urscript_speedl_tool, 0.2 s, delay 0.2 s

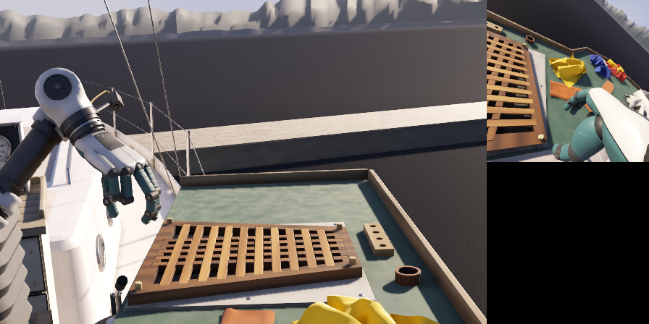R -196 287 970, 4 100 2, 85 -3 -53, 61, tips 14 9 124, 24 85 125, 6 84 125, -10 40 66, -21 39 60. Base. Camera 448, -1 21 98, 100 5 0

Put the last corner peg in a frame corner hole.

halt
